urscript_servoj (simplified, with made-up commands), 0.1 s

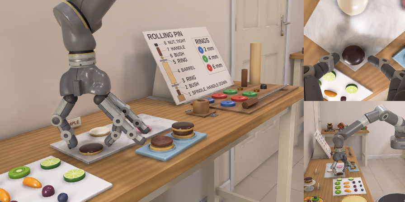R joints -61 63 -36 71 20 67 125, 573 443 35, 0 0 -100, -56 -83 0, 64, tips 0 -46 172, 30 124 157, 0 41 172, -30 120 161. Torso joints 748. Camera -96 658 292, 84 -48 -24, -51 -86 -6
servoj([-1.0665, 1.1055, -0.6321, 1.2465, 0.3573, 1.1781, 2.1846])
rq_move(148)
set_thumb([0.000, -0.046, 0.172])
set_index([0.030, 0.124, 0.157])
set_middle([0.000, 0.041, 0.172])
set_ring([-0.030, 0.120, 0.161])
set_torso([0.748])

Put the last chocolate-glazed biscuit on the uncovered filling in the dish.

servoj([-1.0645, 1.1175, -0.6274, 1.2455, 0.3682, 1.1618, 2.1875])
rq_move(160)
set_thumb([0.000, -0.041, 0.164])
set_index([0.030, 0.124, 0.158])
set_middle([0.000, 0.037, 0.164])
set_ring([-0.030, 0.125, 0.156])
